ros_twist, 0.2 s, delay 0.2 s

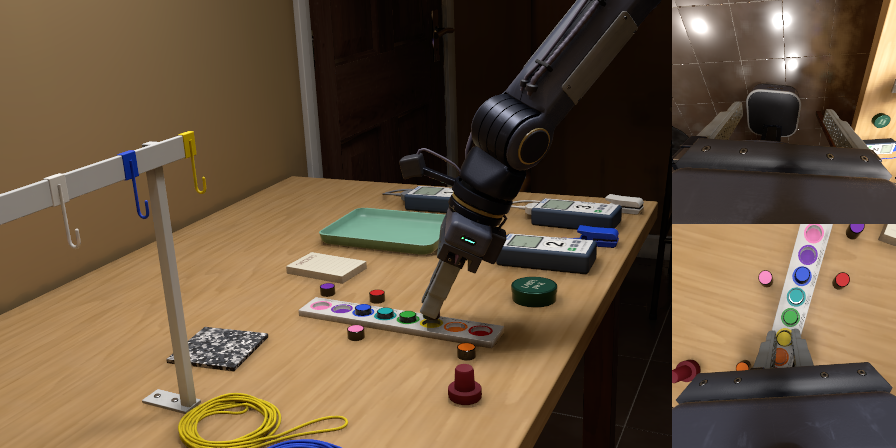R 486 -502 38, 20 -37 -91, -88 -47 0, 20. L 479 -57 264, 0 0 -100, 0 -100 0, 110. Camera 1248 -29 429, -74 -60 -31, -61 79 -7

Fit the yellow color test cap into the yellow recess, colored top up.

right_twist: {linear: {x: 0.003, y: 0.000, z: -0.022}, angular: {x: 0.00, y: 0.00, z: 0.00}}
right_gripper: {position: 0.000}
left_twist: {linear: {x: 0.000, y: 0.000, z: 0.000}, angular: {x: 0.00, y: 0.00, z: 0.00}}
left_gripper: {position: 0.110}
